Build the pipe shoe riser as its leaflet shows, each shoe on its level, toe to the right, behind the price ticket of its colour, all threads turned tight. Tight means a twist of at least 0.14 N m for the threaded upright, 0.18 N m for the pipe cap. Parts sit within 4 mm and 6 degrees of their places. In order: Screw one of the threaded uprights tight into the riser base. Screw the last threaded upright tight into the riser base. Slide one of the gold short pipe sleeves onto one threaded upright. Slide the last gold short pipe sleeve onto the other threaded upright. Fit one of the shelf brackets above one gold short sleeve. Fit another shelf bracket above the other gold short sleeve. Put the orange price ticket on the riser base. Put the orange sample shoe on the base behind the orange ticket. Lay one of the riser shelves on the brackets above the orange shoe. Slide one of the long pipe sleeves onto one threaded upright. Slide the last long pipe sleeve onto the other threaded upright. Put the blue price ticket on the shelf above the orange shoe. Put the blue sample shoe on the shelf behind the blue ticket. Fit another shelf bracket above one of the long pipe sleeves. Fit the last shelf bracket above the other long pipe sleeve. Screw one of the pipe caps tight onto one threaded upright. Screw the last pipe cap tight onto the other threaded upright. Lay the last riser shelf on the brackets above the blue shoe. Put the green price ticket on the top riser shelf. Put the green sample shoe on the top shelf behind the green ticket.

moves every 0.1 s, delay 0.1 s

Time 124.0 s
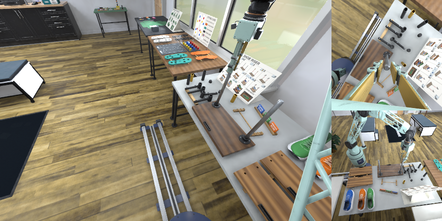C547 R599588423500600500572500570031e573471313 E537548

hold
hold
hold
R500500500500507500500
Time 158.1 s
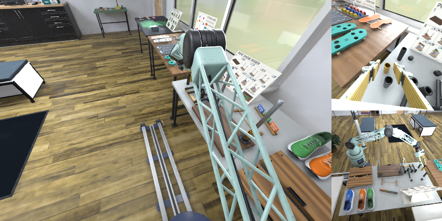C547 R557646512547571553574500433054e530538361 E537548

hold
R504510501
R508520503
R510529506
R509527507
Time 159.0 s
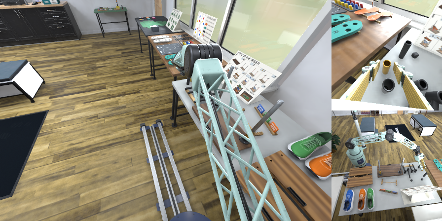C547 R562662516547571552574500433054e533550365 E537548

R501504502
hold
hold
R500500500500500500460
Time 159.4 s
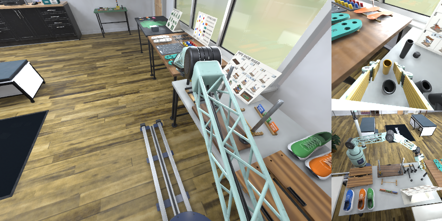C547 R563663516547571553575500433054e534553366 E537548

R500500500500500500460
R500500500500500500460
R500499500500500500460
R500500500500500500469
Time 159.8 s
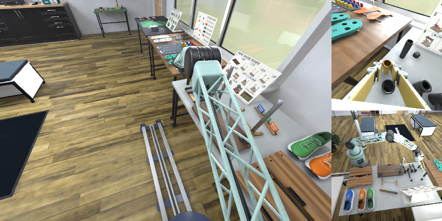C547 R563663516547571553575500433028e534553366 E537548

hold
hold
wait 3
R500489500
R500477498
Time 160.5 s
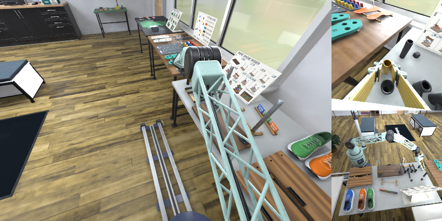C547 R563663516547571553575500433027e534552366 E537548

R503465491500501500500
R508461483499502500500
R514461473499503500500
R518461466498504501500
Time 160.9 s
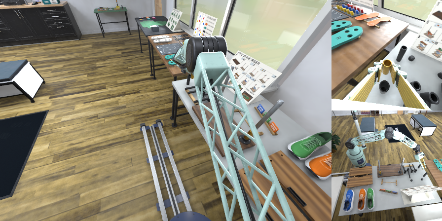C547 R564651513548570554574501433027e534541362 E537548

R520462462498505501500
R520462461497506501500
R520461461498506500500
R520462462498506500500
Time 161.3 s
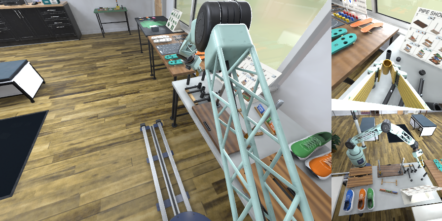C547 R572635498549570552571502430027e538517352 E537548

R520462462497506500500
R520462462497507500500
R520462462498507500500
R520462462498506500500
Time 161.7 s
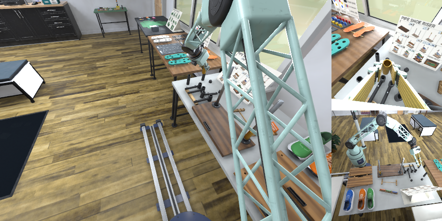C547 R580619482552570548567502425027e541499341 E537548

R521462462498506500500
R520461462498506500500
R520462463498506499500
R520461463498506499500
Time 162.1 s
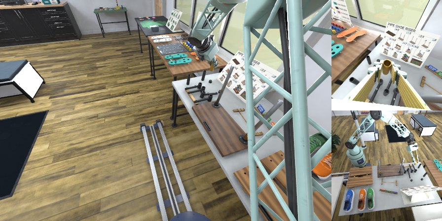C547 R588604467555570545562502421027e545483328 E537548

R521461464498506500500
R522460464498506500500
R522460465498506500500
R521460466498507500500
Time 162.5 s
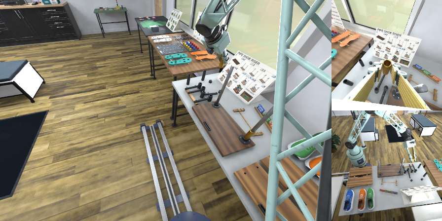C547 R596587451558570541556501417027e548469314 E537548

R523458469499507500500
R523458471499508500500
R520463470499510499500
R512472470498513499500
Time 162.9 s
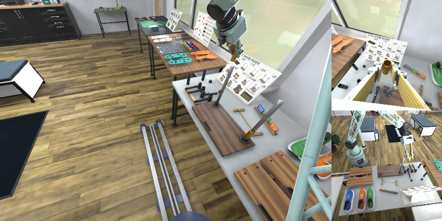C547 R606570438561571536549502413027e551460301 E537548

R503488475498513499500
R496501482499511499500
R493507489499508499500
R494506494499505499500
